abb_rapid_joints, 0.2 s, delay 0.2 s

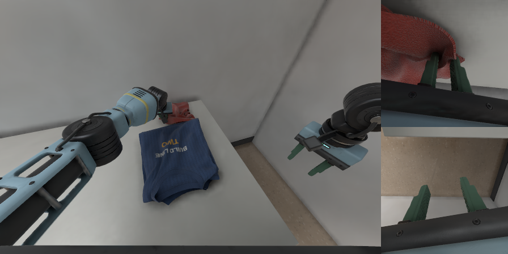R joints 118 74 -86 128 -86 94 -69, 386 -334 964, 0 1 -100, 84 53 0, 50. L joints 104 1 -90 22 72 -57 33, 763 155 818, 41 5 -91, -12 99 0, 20. Torso joints 410. Base. Head 0 46. Camera 192 0 1318, 70 0 -72, 0 -100 0
T_ROB_R: MoveAbsJ [118.1,74.3,-86.3,127.8,-86.0,93.8,-68.6], vmax, fine, tool0;
T_ROB_R: g_MoveTo 50.2;
T_ROB_L: MoveAbsJ [103.8,0.8,-89.8,21.7,72.0,-57.4,33.3], vmax, fine, tool0;
T_ROB_L: g_MoveTo 20.3;
Set_torso [410.4];
Set_base [0.0,0.0,0.0];
Set_head [0.1,45.7];

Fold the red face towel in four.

T_ROB_R: MoveAbsJ [118.1,74.2,-86.3,127.7,-86.0,93.8,-68.7], vmax, fine, tool0;
T_ROB_L: MoveAbsJ [103.6,0.0,-89.6,20.2,72.2,-57.0,32.6], vmax, fine, tool0;
T_ROB_L: g_MoveTo 13.3;
Set_base [-0.1,0.0,0.0];
Set_head [0.1,45.8];
